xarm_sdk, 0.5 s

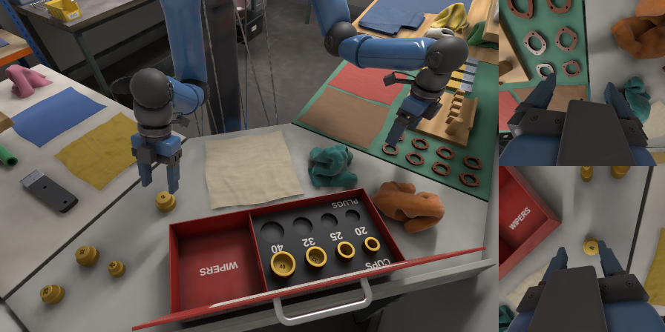R 358 -502 118, 20 -31 -93, -85 -53 0, 61. L 630 100 106, 0 0 -100, 0 -100 0, 94. Base. Camera 782 -570 625, -50 40 -77, 64 77 -2
right.set_servo_cartesian([357.7, -502.0, 118.0, -179.8, -21.4, -57.9])
right.set_gripper_position(549)
left.set_servo_cartesian([629.8, 100.3, 105.8, 180.0, 0.0, 0.0])
left.set_gripper_position(850)
base.move(0.0, 0.0, 0.0)

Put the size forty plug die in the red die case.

right.set_servo_cartesian([336.0, -507.1, 61.6, -179.8, -15.2, -55.9])
left.set_servo_cartesian([630.2, 100.5, 105.7, 180.0, 0.0, 0.0])
base.move(0.1, 0.0, 0.0)
